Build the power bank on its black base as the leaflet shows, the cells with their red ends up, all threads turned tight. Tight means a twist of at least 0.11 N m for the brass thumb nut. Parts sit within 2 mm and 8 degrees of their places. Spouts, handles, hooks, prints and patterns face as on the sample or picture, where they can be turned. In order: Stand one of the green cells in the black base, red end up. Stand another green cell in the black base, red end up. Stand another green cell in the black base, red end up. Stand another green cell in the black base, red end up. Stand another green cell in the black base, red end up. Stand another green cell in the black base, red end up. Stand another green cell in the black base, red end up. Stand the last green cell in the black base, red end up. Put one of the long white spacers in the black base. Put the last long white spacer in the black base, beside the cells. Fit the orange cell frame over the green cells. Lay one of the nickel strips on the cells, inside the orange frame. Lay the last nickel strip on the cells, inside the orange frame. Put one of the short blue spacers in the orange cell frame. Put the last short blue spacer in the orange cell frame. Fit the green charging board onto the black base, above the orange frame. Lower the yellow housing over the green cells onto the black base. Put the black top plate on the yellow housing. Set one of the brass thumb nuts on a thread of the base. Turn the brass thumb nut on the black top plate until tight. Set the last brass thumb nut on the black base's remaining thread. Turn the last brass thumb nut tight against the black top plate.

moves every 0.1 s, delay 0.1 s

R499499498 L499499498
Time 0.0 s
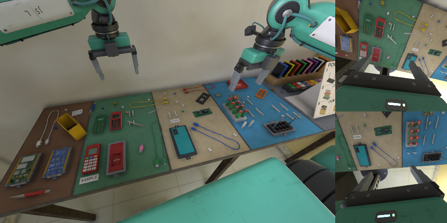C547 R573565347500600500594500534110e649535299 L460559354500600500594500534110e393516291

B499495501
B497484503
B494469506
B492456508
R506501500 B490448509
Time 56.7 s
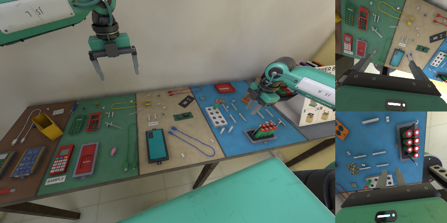C547 R601608359500600501520501402025e657556283 L459559354500600500594501534110e392516291

R463498534
R462498535
R463499534
R467504530e473491540
R473510525e476491532
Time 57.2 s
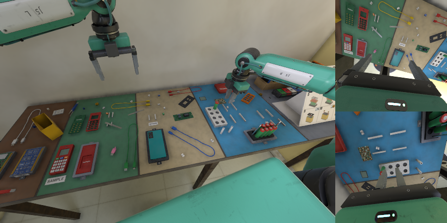C547 R581608378500600500521500402025e645550309 L460559353500600500594501534110e393516290

R484513514500500500500e485498520
R495512504e493503509
R500508499e498500502
Re499500501
hold
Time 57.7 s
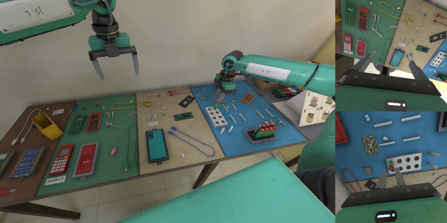C547 R573614385500600500521500402025e638548318 L460559353500600500594501534110e393516290

hold
hold
hold
R500506498
R500513498
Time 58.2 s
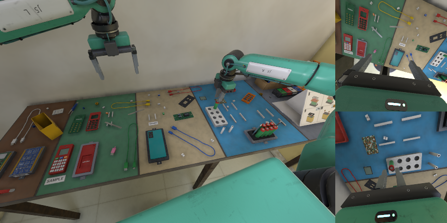C547 R573614385500600500521500402025e638548318 L460559353500600500594501534110e393516290

R500513499
R500509499
R500504498501500501500
hold
hold
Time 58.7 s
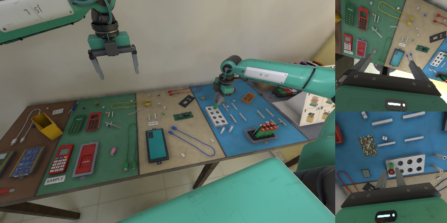C547 R574620385499600500521500402025e638549318 L460559353500600500594501534110e393516290

hold
R499498500500500500475
hold
hold
R500499498
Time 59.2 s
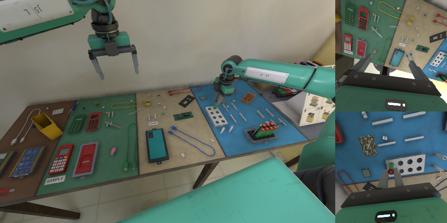C547 R574620385499600501521501402017e638549318 L460559353500600500594500534110e393516290

hold
hold
hold
R499489499
R499478498
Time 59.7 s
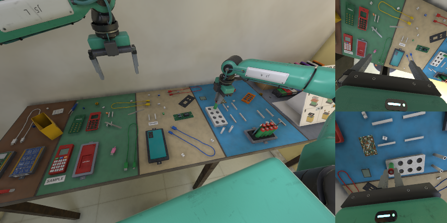C547 R574619385499600501521501402017e638549318 L460559353500600500594501534110e393516290

R500466497
R503460494
R510460483
R517466470
R523472462
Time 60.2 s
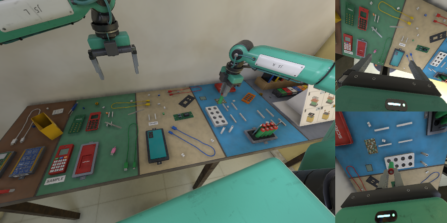C547 R577601380499600501521501402017e641547314 L460559353500600500594500534110e393516290

R525476459
R526478458499501499500
R526478458
R527480459
R530482460
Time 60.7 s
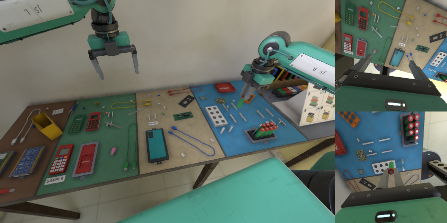C547 R591589359499600501520501402017e653552294 L460559353500600500594500534110e393516290

R537488464
R540496468500500500500e509522458
R536511475
R527525482e505512464
R515535490e504500472
